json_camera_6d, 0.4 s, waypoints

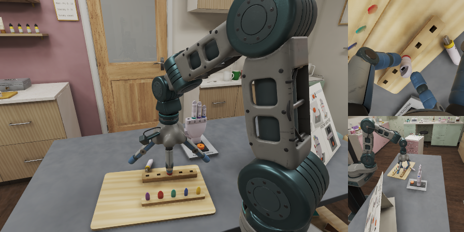R -15 160 609, 0 91 40, -3 -40 91, 29, tips 0 -24 157, 124 0 138, 0 24 157, -124 0 138. Base. Camera 1322, 0 -91 -41
{"arm": {"position": [-0.015, 0.160, 0.609], "rotation": [-1.000, 0.015, -0.027, -0.031, -0.404, 0.914], "gripper": 0.029, "thumb": [0.000, -0.024, 0.157], "index": [0.124, 0.000, 0.138], "middle": [0.000, 0.024, 0.157], "ring": [-0.124, 0.000, 0.138]}, "base": [0.000, 0.000, 0.000]}

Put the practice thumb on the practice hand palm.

{"arm": {"position": [-0.015, 0.160, 0.609], "rotation": [-0.971, -0.093, 0.218, 0.237, -0.398, 0.886], "gripper": 0.029, "thumb": [0.000, -0.024, 0.157], "index": [0.125, 0.000, 0.138], "middle": [0.000, 0.024, 0.157], "ring": [-0.123, 0.000, 0.138]}, "base": [0.000, 0.000, 0.000]}
